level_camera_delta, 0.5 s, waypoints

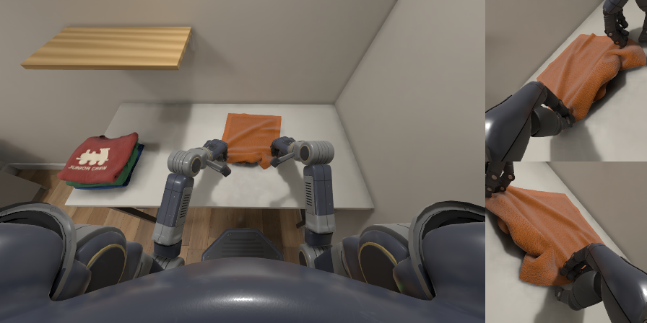R 140 568 348, -2 100 4, -35 -4 94, 20, tips 15 29 124, 21 64 125, 4 64 125, -12 65 122, -28 67 109. L -77 564 339, 10 99 13, -38 16 -91, 0, tips 12 -44 125, 20 -47 125, 4 -59 126, -13 -48 122, -27 -49 109. Base. Head 0 60. Camera 585, 0 87 50, 100 0 0

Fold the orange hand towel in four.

R514502494499498499499t500500500i500500500m500499500r500500500l500500500 L482503491498496502500t507470486i499515493m501513495r500501499l500500500 E500499
